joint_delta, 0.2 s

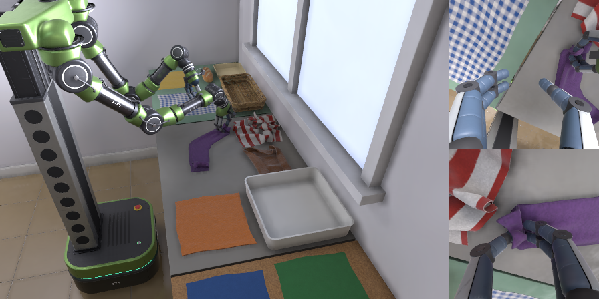R joints -25 35 64 6 -63 169, 666 56 18, -5 -4 -100, -82 -56 7, 7, tips 0 -16 146, 12 8 146, -12 8 146. L joints 1 16 118 35 -106 130, 548 179 152, 11 5 -99, 43 -90 0, 48, tips 0 33 145, 12 -32 146, -12 -32 147. Torso joints 552. Base. Camera 357 -1368 975, 17 78 -60, 97 -22 -1

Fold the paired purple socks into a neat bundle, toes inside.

R501498514505482489493t500505500i500496501m500496501 L500501499500500500501t500500500i500500500m500499500 B500500500
